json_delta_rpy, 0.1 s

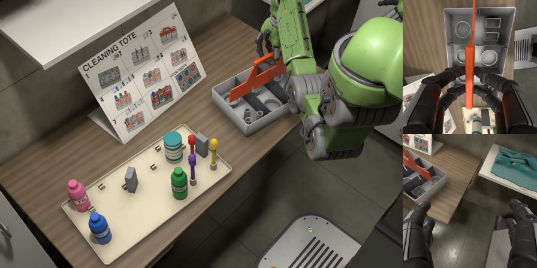R 326 -489 259, 73 15 -67, 36 -92 18, 126, tips 18 -74 147, 18 74 147, -18 74 147, -18 -74 147. L 488 -136 217, 12 -3 -99, -97 21 -13, 8, tips 18 12 146, 18 -12 146, -18 -12 146, -18 12 146. Base. Camera -79 778 1204, 41 -43 -80, -73 -68 -1

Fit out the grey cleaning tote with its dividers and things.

{"left": {"position": {"x": -0.1, "y": 0.3, "z": -1.0}, "rotation": {"roll": 0.2, "pitch": 0.6, "yaw": -0.2}, "grip": 0.00}}
